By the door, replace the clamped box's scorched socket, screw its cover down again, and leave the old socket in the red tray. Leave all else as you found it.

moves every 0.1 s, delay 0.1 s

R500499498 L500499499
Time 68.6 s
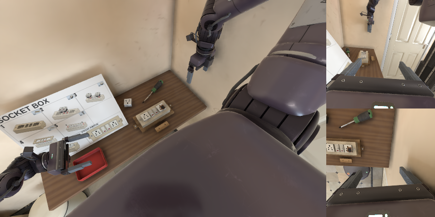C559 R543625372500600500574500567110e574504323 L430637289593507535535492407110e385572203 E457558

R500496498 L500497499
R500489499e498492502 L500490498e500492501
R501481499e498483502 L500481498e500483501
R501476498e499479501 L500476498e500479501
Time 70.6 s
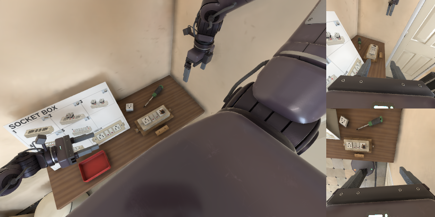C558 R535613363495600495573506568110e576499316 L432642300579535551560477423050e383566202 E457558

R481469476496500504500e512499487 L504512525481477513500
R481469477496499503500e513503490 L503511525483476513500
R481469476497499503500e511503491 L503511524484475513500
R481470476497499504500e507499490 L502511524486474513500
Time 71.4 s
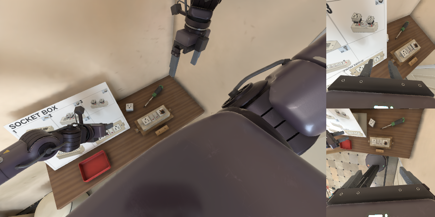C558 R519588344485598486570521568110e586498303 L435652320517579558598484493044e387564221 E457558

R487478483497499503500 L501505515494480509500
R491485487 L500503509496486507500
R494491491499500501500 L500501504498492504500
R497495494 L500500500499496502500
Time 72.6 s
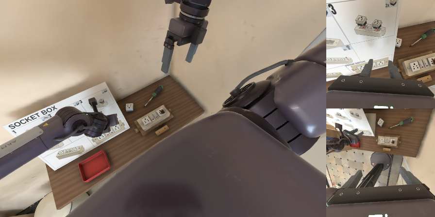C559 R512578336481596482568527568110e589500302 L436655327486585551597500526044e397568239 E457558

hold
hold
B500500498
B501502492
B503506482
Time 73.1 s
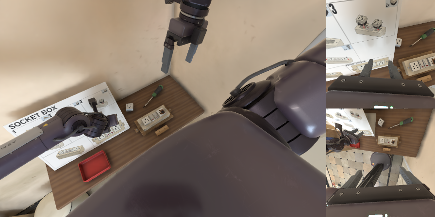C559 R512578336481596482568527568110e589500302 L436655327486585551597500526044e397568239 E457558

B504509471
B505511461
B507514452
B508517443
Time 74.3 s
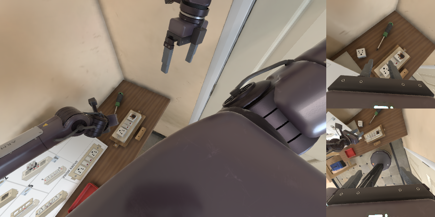C558 R512577336481596482568527568110e589500302 L436655327486585551597500526044e397568239 E457558

B510519431
B510518437
B508516444
B507513452
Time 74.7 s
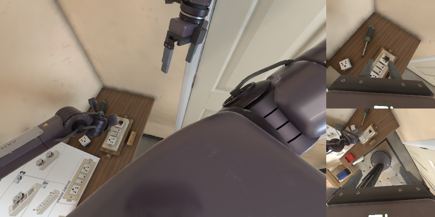C558 R512577336481596482568527568110e589500302 L436655328486585551597501526044e397568239 E457558

B505511461
B504508471
B502505482
B501502493
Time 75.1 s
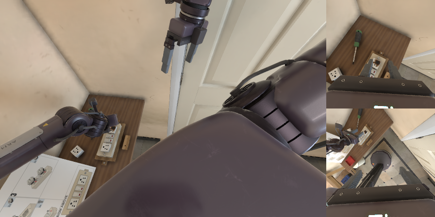C559 R512578336481596482568527568110e589500302 L436655327486585551597500526044e397568239 E457558

hold
hold
E507500
E528499
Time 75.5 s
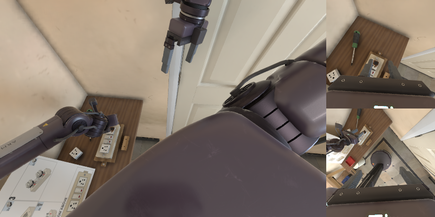C559 R512578336481596482568527568110e589500302 L436655327486585551597501526044e397568239 E457558

E560497
E593496
E617495
E625495
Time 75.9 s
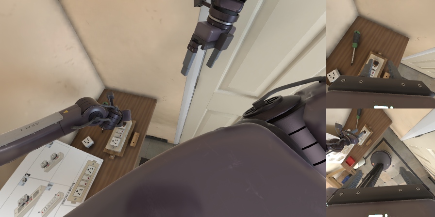C558 R528578333478596485578527557110e598500288 L451655336494585552599500511044e399568254 E466558

E616495
E592496
E557498
hold
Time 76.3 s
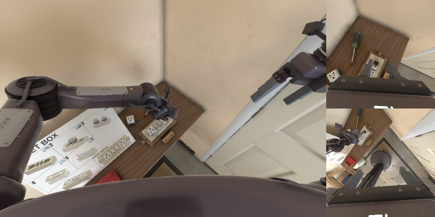C557 R578578302473596499596527506110e613501226 L514655346523585548590500456044e426569305 E498557

hold
hold
hold
hold
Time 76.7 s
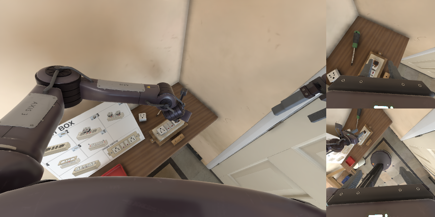C557 R584578295473596501596527497110e612501216 L525655344527585545585500448044e434569311 E504557

hold
R496503497501499503460 L496502505
R493507495501498507460 L493506512
R490513493502497513460 L489511522
R486518491503496519500 L486515531
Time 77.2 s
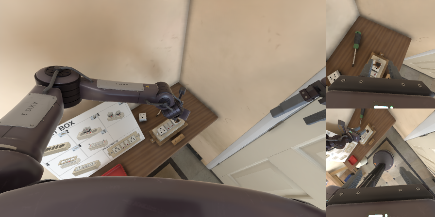C557 R583580294466594502594534499110e614504215 L524657348527585545585500448044e434569311 E504557

R482523489505495523460 L482519539
R479525488506494526460e512530487 L479521544
R478525487506494527470e507521492 L478522547
R479525487506495527500 L477523547
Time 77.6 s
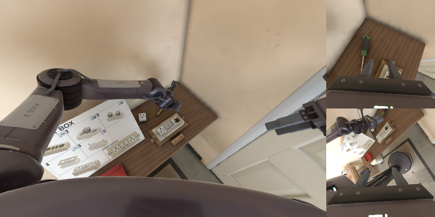C557 R574591290434575504575565511058e620518208 L516666367527585545585501448044e433571311 E504557

R483522488506496524500 L479520542501501500500
R486519489505497520500 L483517534
R490513492503498514500 L488512523
R494508494502499508500 L492507514
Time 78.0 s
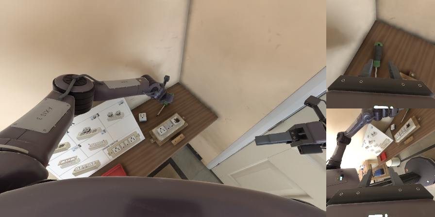C557 R568600285413548505548585521050e623525208 L508675384527585545585501447044e439575310 E504557

R496503496501500504500 L496502506
hold
hold
hold
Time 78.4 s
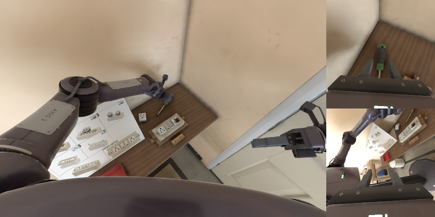C557 R567602284410543505543587522050e624527209 L507677387527585545585501447044e442577309 E504557

L499502499
L500506499
L500512498500500499500
L499516498
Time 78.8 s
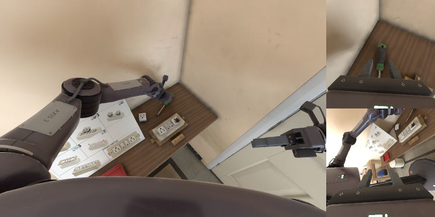C557 R567602284410543505543587522050e624527209 L507679387528585545585501447044e443578309 E504557

L499519498
L500520498
L500518499
L499514499
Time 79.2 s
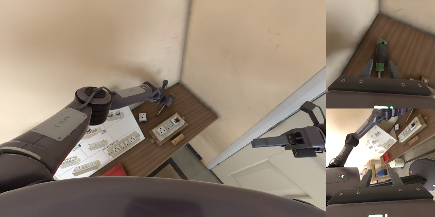C557 R567602284410543505543587522050e624527209 L507688387528585545585500447044e449583306 E504557

L499509498
L498505498
hold
hold
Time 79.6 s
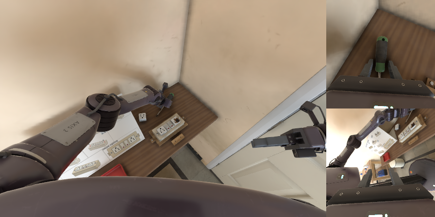C557 R567602285410543505543587522050e624527209 L507692387528585545585500447044e455587303 E504557

L499499498500500500460
L500499498500500500460
L499499498500500500460
R499500498 L499499498
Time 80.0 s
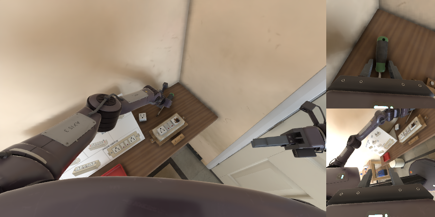C557 R567602285410543505544587522050e625527209 L507692387528585545585500447044e456588303 E504557

hold
hold
L499499498500500500461
hold
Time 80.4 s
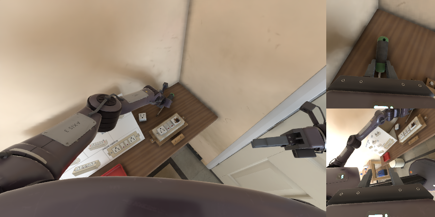C557 R567602284410543505543587522050e624527209 L507692387528585545585500447028e456588303 E504557

hold
hold
L498495498
L498490498
L498482499
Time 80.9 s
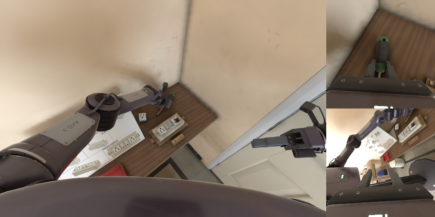C557 R567602284410543505543587522050e624527209 L507691387528585545585500447028e455587303 E504557

L499476498
L500471494502503499500
L502470486504508499500
L504473476508515500500
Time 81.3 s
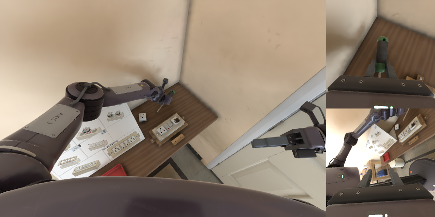C557 R567602284410543505543587522050e624526209 L507681385530584546583501444027e444580308 E504557

L508478466513521500500
L511482455518525501500
R498500500 L512484448522528501500
R494503503 L510484446521527501500e472496493
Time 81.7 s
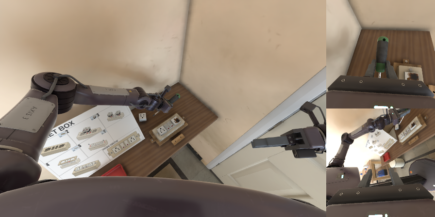C557 R567602284410543505543587522050e625526209 L512671369545573551560518422027e428573309 E504557

R488508508501500500500 L506483448519523500500e470504488
R479515514501499500500 L501481451513519498500e467506484
R471521520501499500500 L496478453507516497500e466501483
R464526526502499500500 L493476454502513496500e467493484
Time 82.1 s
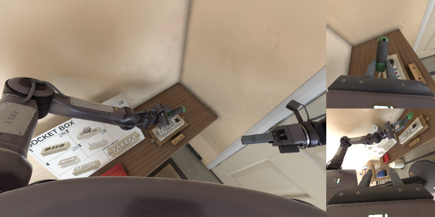C557 R561607290410543505543587523050e627532214 L513663347562560550533537414027e414572305 E504557

R461529529502499500500 L490475455499512496500e466492481
R460530529502499499500 L489474455497511496500e467490479
R460530528502499499500 L489475455497511495500
R464527525502499500500 L489478459497510496500
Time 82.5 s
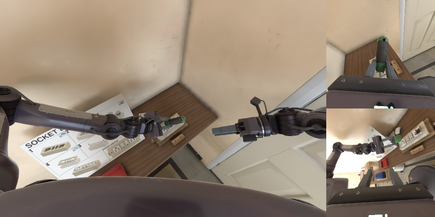C557 R544620303410543504542587526050e632552230 L509652328573557538520535408027e398569296 E504557

R469523521 L491481465497508497500
R478515515501500499500 L494486475498506497500e484497484
R486510509501500499500 L496491484499504498500e489501487
R494504504 L497496491e496501494
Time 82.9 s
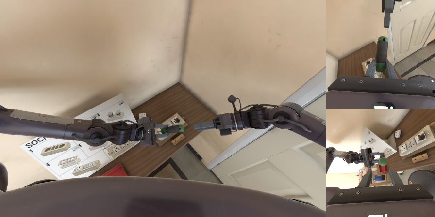C557 R532629311410543503542586528050e628568244 L506645314579554527512531406027e389564288 E504557

R498500500501500500500
L500500499
hold
hold
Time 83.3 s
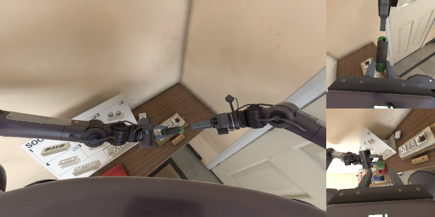C557 R531630312410543504542586529050e627570245 L506645313580554527511530405027e387565286 E504557

hold
R496502499
R491504498
R485507498500501500500
R480509498
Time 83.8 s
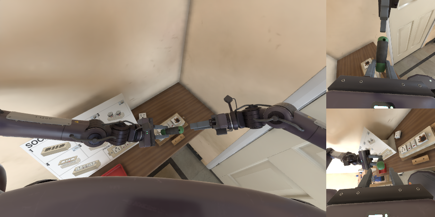C557 R530631312410543504542586529050e627571246 L506645314580554527511531405027e388565286 E504557

R477512498
R475512499501501500500
R475511500
R478510500
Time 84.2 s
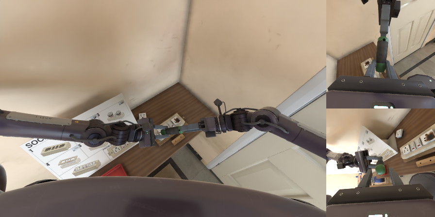C557 R520636312410543505542586529050e624577249 L506645314580554527511530405027e388565286 E504557

R481509499
R484507499
R488505500
R492503500
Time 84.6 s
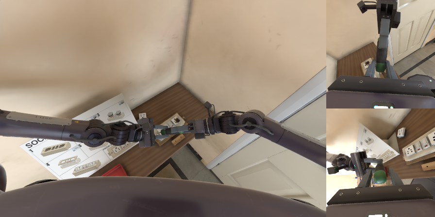C557 R512640312410543505542586529050e620583253 L506645314580554527511530405027e388565286 E504557

R497501499
hold
R500499499500500500460
R500499499500500500460
R500499499500500500460
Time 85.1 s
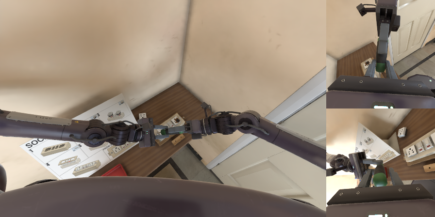C557 R510641313410543505542586529050e619584254 L506645314580554527511531405027e388565286 E504557

hold
R500499499500500500464
R500500499
hold
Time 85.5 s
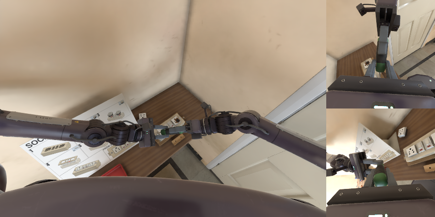C557 R510641313410543505542586528029e619584254 L506645314580554527511530405027e388565286 E504557

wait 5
L500499499500500499523
hold
hold
L500499499500500500500
hold
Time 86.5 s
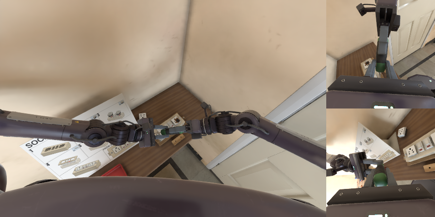C557 R510641313410543505543586528029e619584254 L506645314580554526511530405027e388565286 E504557

hold
hold
hold
L498499498
L495497497
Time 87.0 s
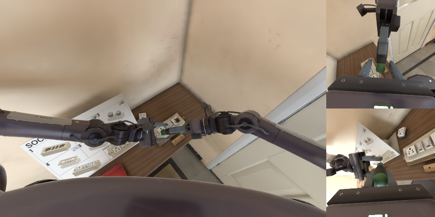C557 R510641313410543505543586528029e619584254 L506645314580554526511530405050e388565286 E504557

L492494496500500500517
R500499499 L485490494
R499499501499500499500 L480488492500499500538
R497500505494499496500e494499516 L477492489498498501500
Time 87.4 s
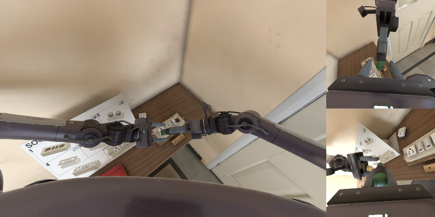C557 R510641313410543505542586528029e619584254 L502642312580554526511530405052e384562282 E504557

R494502511489498493500 L477498488496496502500
R491504520483498489500 L480509489494493503500e490501481
R490505526478499485500 L483520489492490504500e496508488
R490505529476499481500 L485525490491488505500e500507497
